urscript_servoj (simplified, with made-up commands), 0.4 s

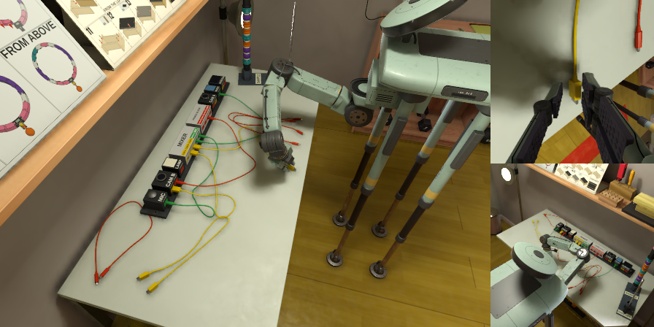R joints 4 108 -92 111 124 -104 -52, 461 255 40, -18 -45 -87, -32 -81 49, 25. Torso joints 581. Base. Camera 353 1127 984, 21 -64 -73, -95 -31 -1
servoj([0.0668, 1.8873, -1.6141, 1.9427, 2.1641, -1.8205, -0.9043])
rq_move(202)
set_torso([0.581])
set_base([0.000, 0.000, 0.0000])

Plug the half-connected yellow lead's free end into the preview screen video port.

servoj([0.0781, 1.8771, -1.6344, 1.9725, 2.1418, -1.8005, -0.9138])
rq_move(211)
set_base([0.000, 0.000, -0.0001])
